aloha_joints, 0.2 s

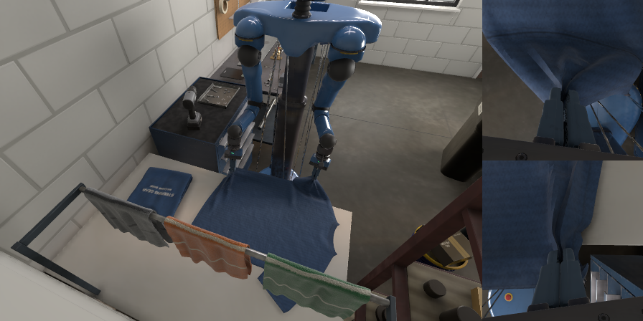R joints 2 -23 124 5 -78 167, 376 -207 868, 39 7 -92, 18 -98 0, 5. L joints 13 -33 134 6 -87 157, 284 240 884, 25 -5 -97, -18 -98 0, 7. Torso joints 736. Base. Camera 1181 174 1902, -63 -26 -74, -36 93 -2
[0.232, -0.577, 2.339, 0.104, -1.523, 2.740, 0.08, 0.037, -0.404, 2.158, 0.090, -1.359, 2.923, 0.05, 0.736, 0.000, 0.000, 0.000]

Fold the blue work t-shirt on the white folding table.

[0.219, -0.544, 2.355, 0.104, -1.563, 2.757, 0.09, 0.038, -0.378, 2.164, 0.088, -1.410, 2.917, 0.02, 0.736, 0.000, 0.000, 0.000]
